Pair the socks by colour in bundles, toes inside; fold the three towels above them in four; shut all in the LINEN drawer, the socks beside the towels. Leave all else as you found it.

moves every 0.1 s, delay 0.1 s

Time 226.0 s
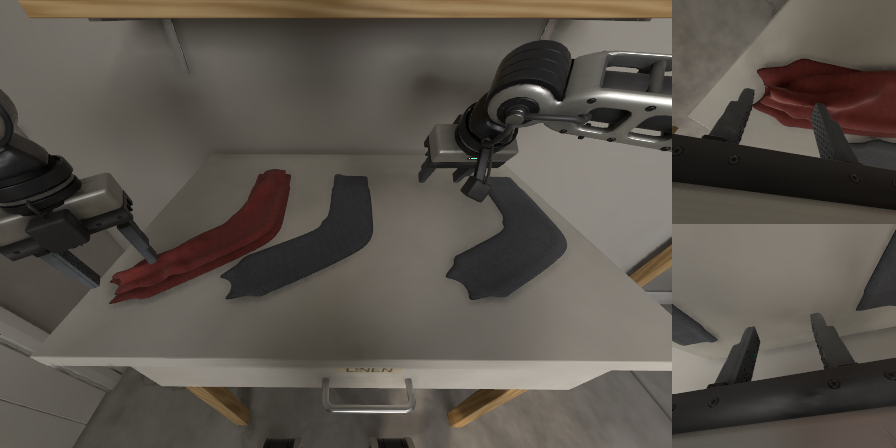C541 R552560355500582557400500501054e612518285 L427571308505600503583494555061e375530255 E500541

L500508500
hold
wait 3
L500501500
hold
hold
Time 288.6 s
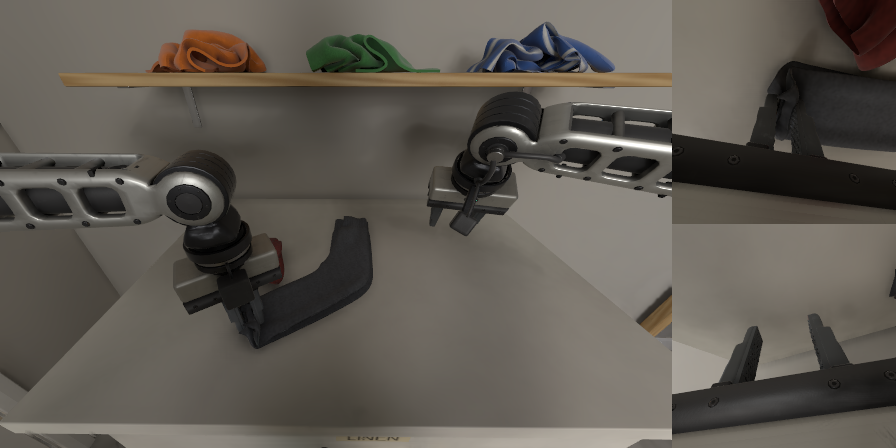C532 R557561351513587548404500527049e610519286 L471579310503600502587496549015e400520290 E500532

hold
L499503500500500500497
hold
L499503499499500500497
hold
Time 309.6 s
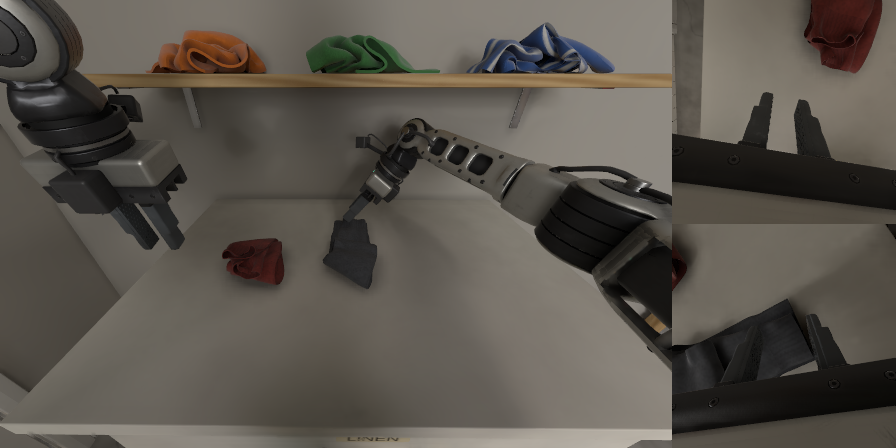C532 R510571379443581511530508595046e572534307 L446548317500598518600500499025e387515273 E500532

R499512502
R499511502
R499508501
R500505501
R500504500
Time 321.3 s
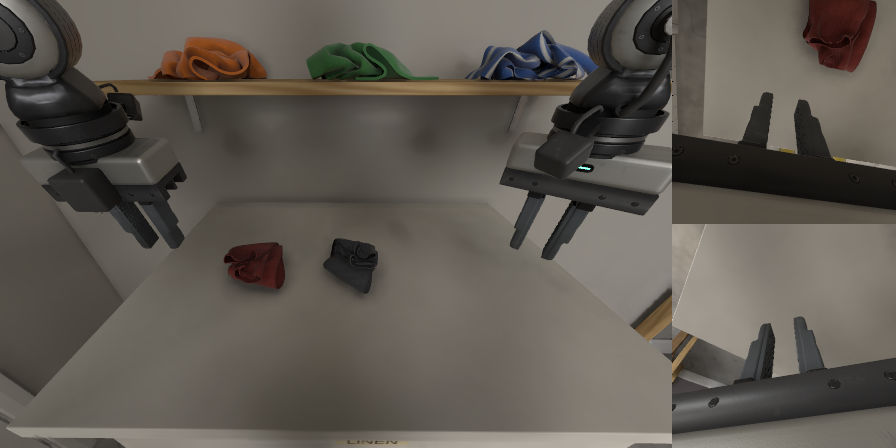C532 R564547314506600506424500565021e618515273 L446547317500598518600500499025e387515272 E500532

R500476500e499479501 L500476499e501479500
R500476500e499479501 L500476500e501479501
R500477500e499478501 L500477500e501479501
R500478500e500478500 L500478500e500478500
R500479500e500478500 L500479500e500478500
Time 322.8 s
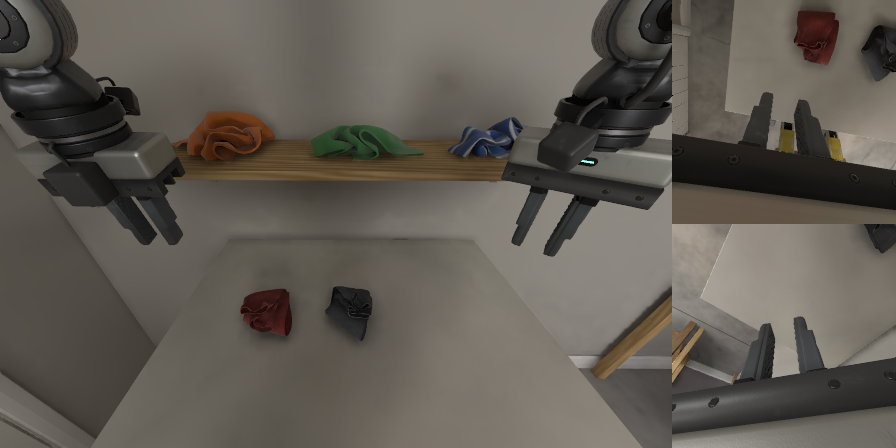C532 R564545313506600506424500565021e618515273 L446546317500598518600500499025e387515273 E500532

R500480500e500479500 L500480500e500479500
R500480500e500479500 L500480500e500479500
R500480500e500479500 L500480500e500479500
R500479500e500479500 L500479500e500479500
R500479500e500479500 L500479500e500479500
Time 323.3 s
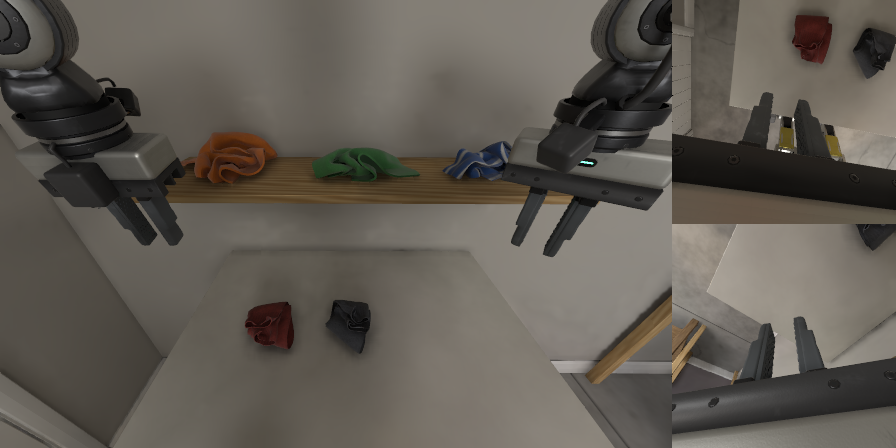C532 R564545314506600506424500565021e618515273 L446546317500598518600500499025e387515273 E500532

R500479500e500479500 L500479500e500479500
R500481500e500480500 L500481500e500480500
R500486500e501482500 L500486500e499482499
R500491500e501487500 L500491500e499487499
R500495500 L500495500
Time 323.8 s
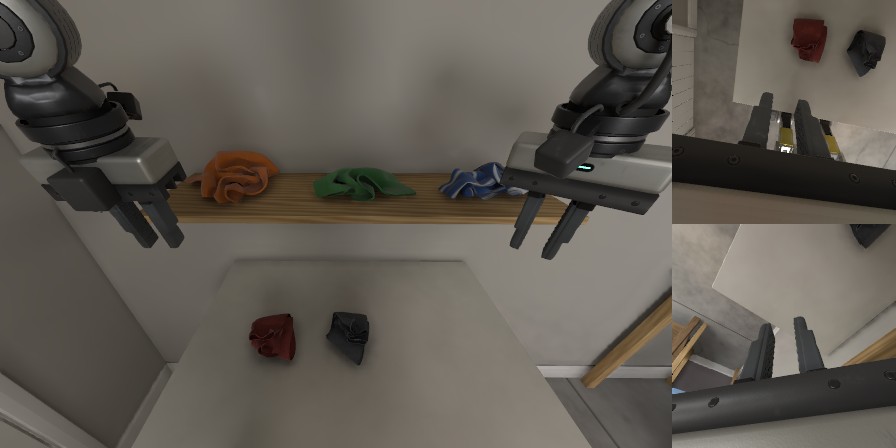C532 R564547314506600507424500565021e618515273 L446547317500598518600500499025e387515272 E500532

hold
hold
hold
hold
R496494513503494498528 L508494511502503500525
R491488526506487497500e487487512 L516488523505507500500
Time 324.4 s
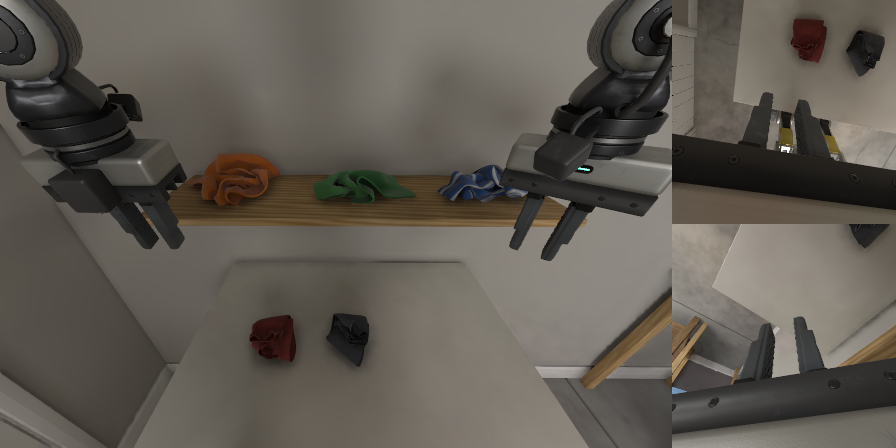C532 R564547314506600506424500565021e618515273 L446547317500598518600500499025e387514272 E500532

R489487531506485496500e485483512 L519486527506508499500
R489487531507485496500e484486512 L519486526506507499500
R489486530507484496500 L519486526506507500500
R489487531507484496500 L520486527506508500500
R486492531507485498500 L525491528505508499500
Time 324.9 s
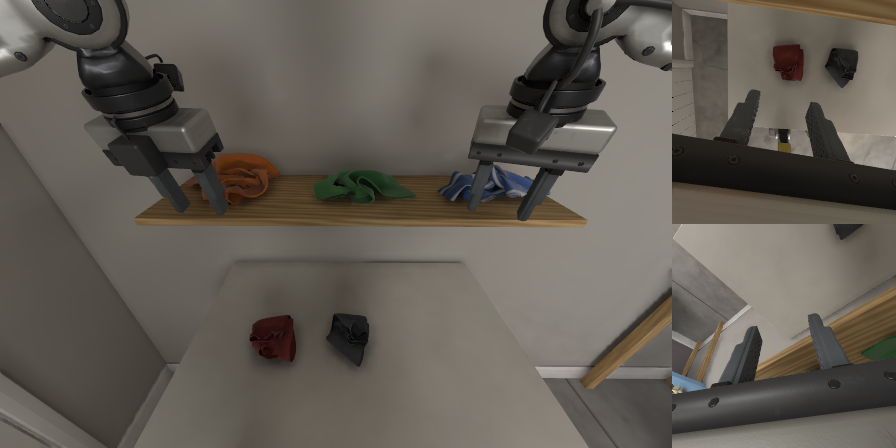C532 R558540329509598520409500542049e610508280 L456540331504596527599500486050e395510281 E500532

R482496531506486499500 L531496530505508498500
R481497531506486499500 L534497531504509498500
R481497531506486499500 L534497530504509499500e528495518
R481497531506486500500 L534497530505508499500
R481497531506486500500 L534496531505508498500
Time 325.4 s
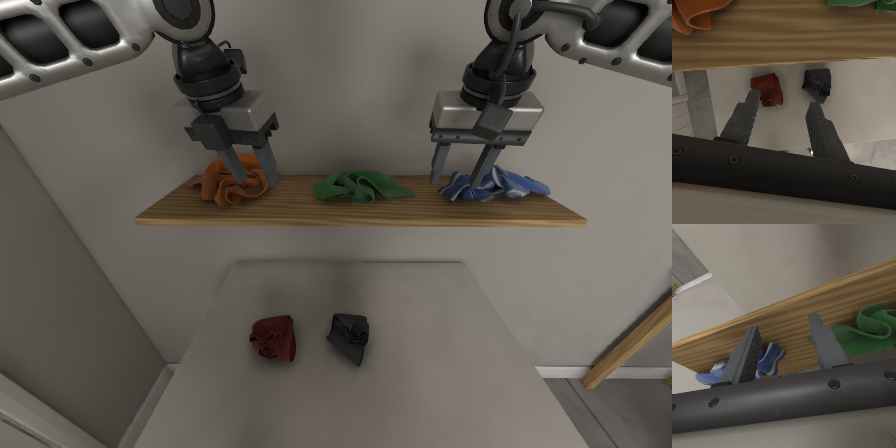C532 R549537347505594533401500515049e601507288 L473537347511594533595500470050e409508292 E500532

R480497531506486499500 L534497531504508498500
R481497529506487499500 L531498528504508499500
R489498517504492500500 L519499517503505499500
R497499505
hold
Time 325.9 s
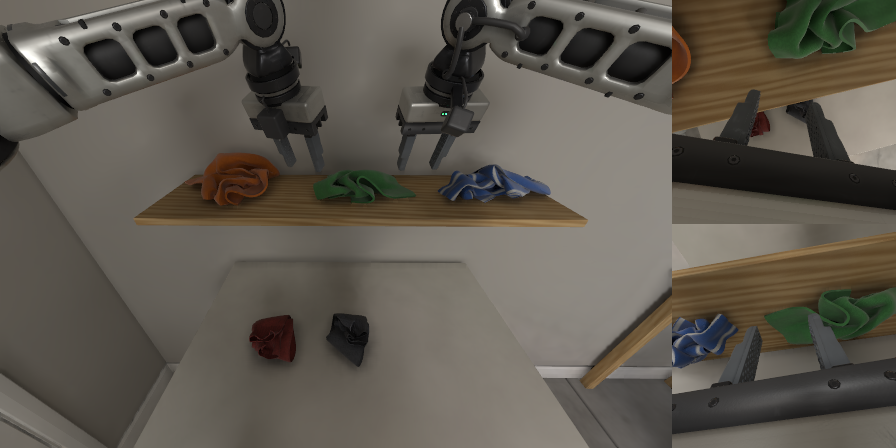C532 R539536361497591542400500492049e593508294 L489536362518591537590500457050e424508299 E500532

hold
hold
hold
R503505508499507500496 L493500494497495501500
R506511516499514501500 L485500487495491501500
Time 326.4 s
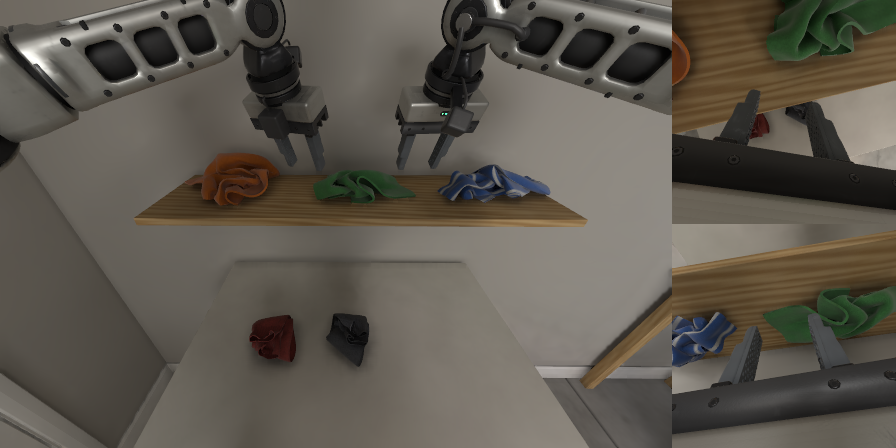C532 R539536362497591542400500493049e593508294 L489536361518591538591500458050e424508300 E500532

R506514519499517501500e487500507 L481501485495489501500
R506513519499517501500 L481501485494488502500
R506511519499516501500 L482501484494489502500e492493494
R507513519499516501500 L482501484494489501500
R507512519500517501500 L482501484494489501500
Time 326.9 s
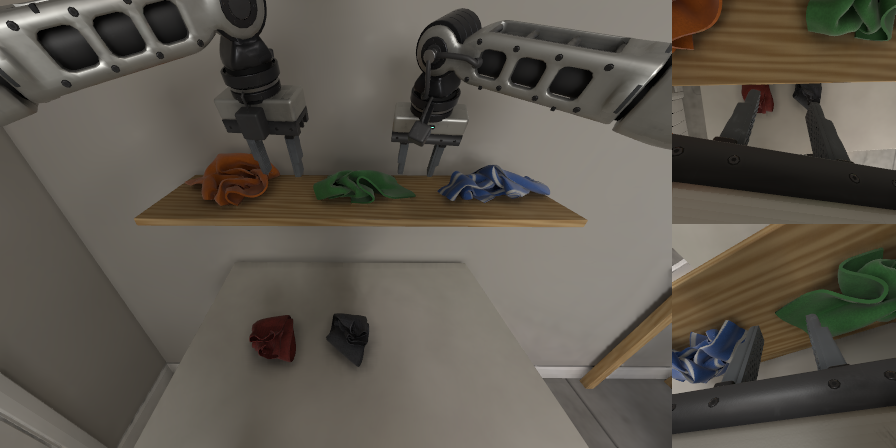C532 R543543373508592539403498525045e586509298 L479536353508595531598499478050e419506297 E500532

R506512519500517501500 L482501485494489502500
R506512518499516501500 L482501485494489502500
R506513517499515501500 L482501484494489501500
R504512512500509501500 L482503484493489500500
R502510507 L483505484493489500500
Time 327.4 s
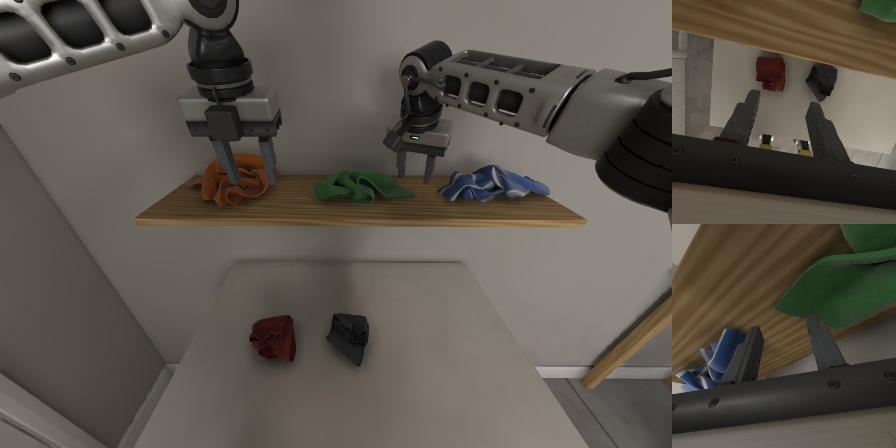C532 R546550382517593533415497552045e574512303 L469537344500598521600500500050e413505293 E500532

R502510505 L484506483493489499500
R501510504 L483506483493489499500
R501510504 L482505483493489499500
R501510504 L483505484493488499500
R502510504 L484505484493488499500e487501490
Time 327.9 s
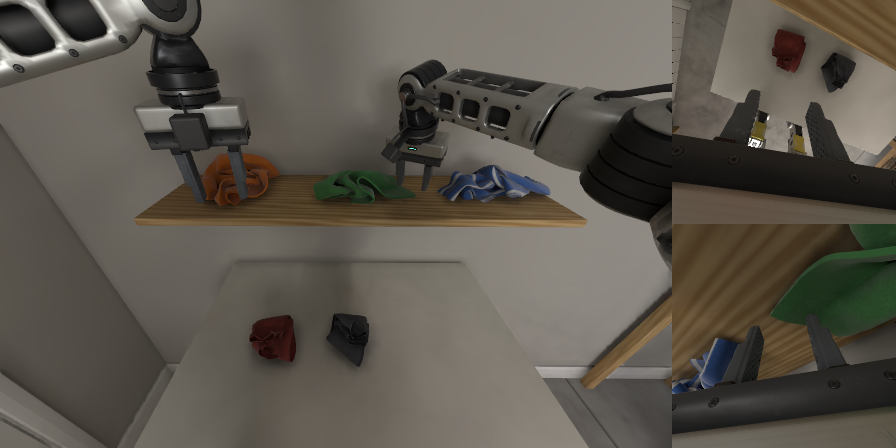C532 R547556385517593533415497553045e573516304 L459540335499600508598499521050e406507289 E500532

R501510504 L485505484493490499500
R501506502 L491503490496494499500
hold
L500500500
hold
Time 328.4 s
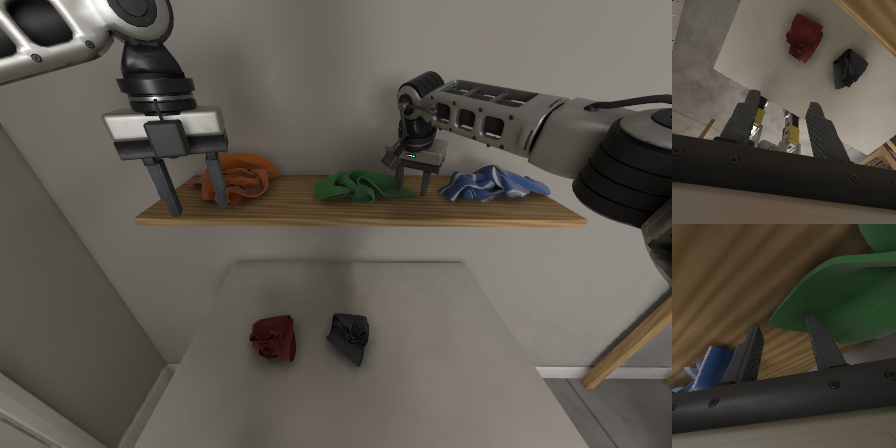C532 R548559386517593534415497553045e573518305 L454542330500600500594500534050e401508286 E500532

hold
R500501501
R500502501
R500503501
R500502501
R501502501
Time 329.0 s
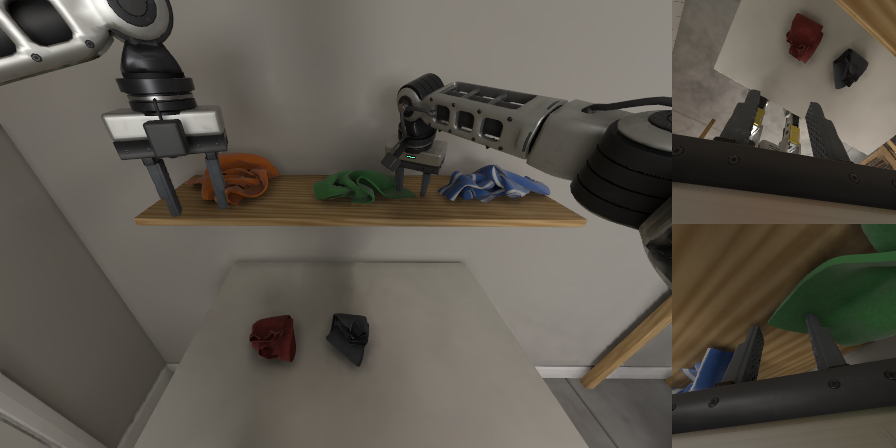C532 R548560387517593534415496553045e572518305 L454542330500600500594500533050e401508286 E500532

R501502501
R501503501
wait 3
R500503501
hold
hold
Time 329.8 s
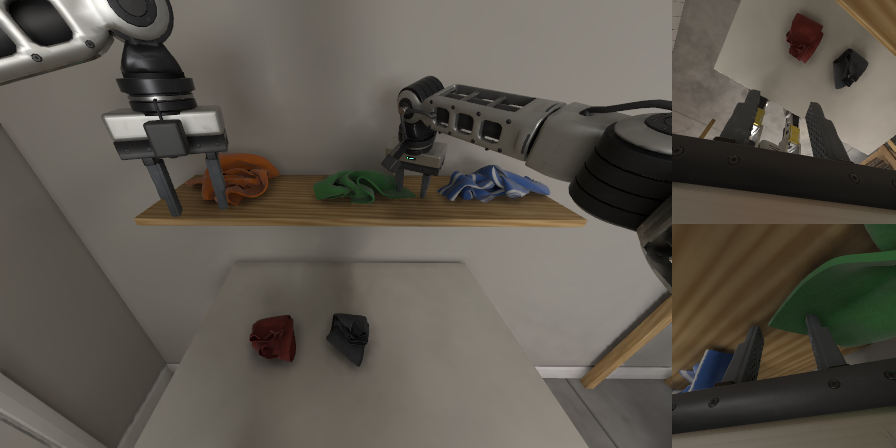C532 R548560387517593534415496553045e572518306 L454542330500600500594500533050e401508286 E500532

R500503501499500499493
R499503501
R498504501
R498504501500500500493
R498504502
R498504502499500500493
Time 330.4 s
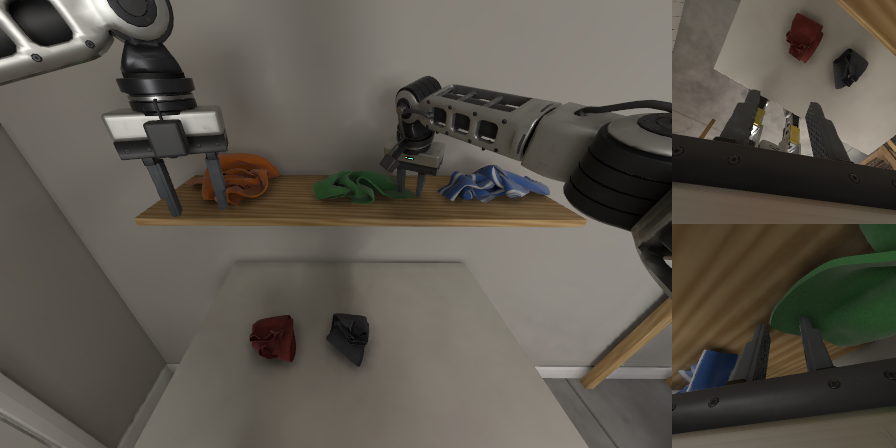C532 R547560388517592534415496553031e571519306 L454542330500600500594500533050e401508286 E500532

R497504502
R498505501499499500493
R498505501
R498505501499500500493
R498505502
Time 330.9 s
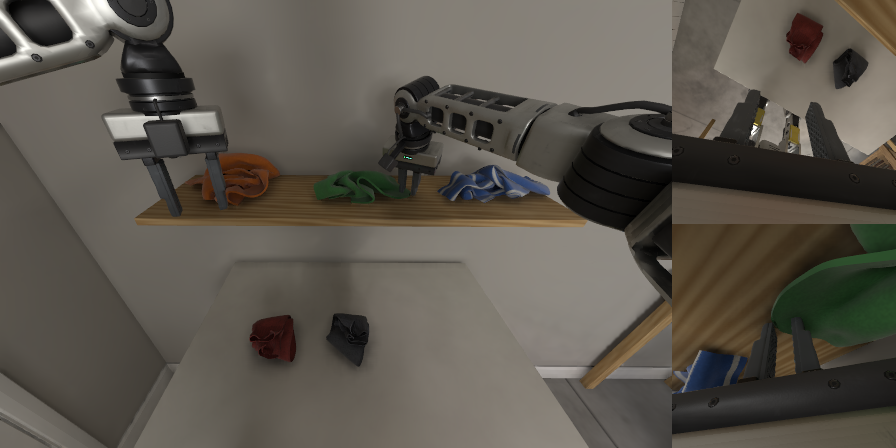C532 R546560388516593534415496552017e570519306 L454542330500600500594500533050e401508286 E500532

R498505501500500500497
hold
R499506501499499500497
hold
hold
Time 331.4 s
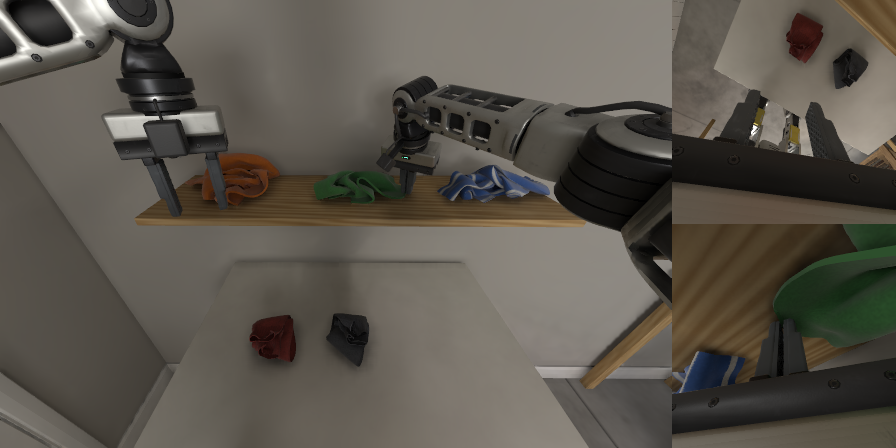C532 R546560389516592534415495552002e569519306 L454542330500600500594500533050e401508286 E500532

R500506500
hold
R500506500499500500504
hold
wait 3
R497495498498501499500
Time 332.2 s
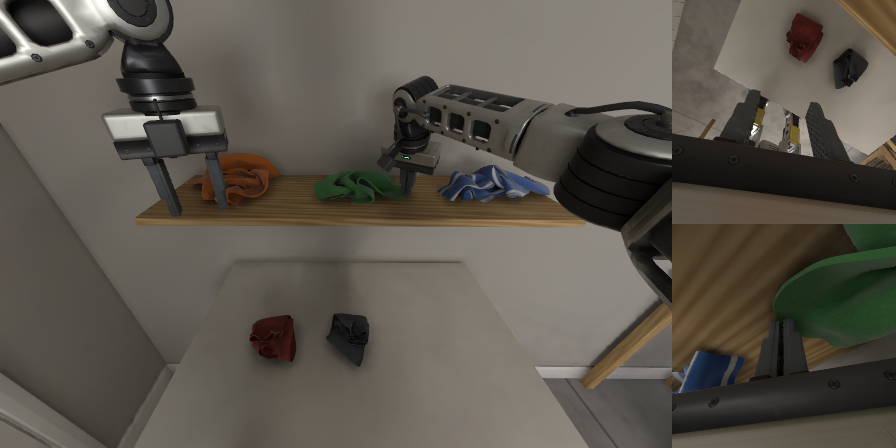C532 R546560389516593534415495552002e569519306 L454542330500600500594500533050e401508286 E500532

R494485495498501498500
R492477494498501497500
R492475492498502497500
R493478489499503498500
R495481487500504499500
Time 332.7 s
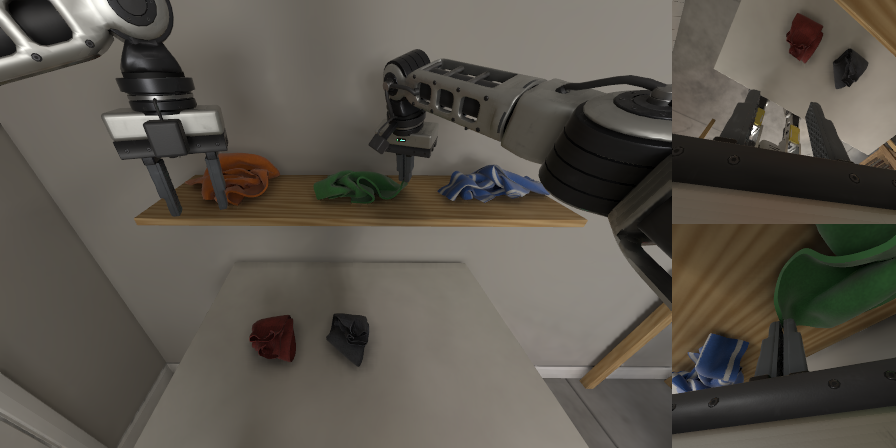C532 R542550385521593531416501555002e563514306 L454542330500600500594500533050e401508286 E500532

R496482486500504500500
R495482485500504501500
R494482485500505500500
R494482485500505500500
R494482485499505500500
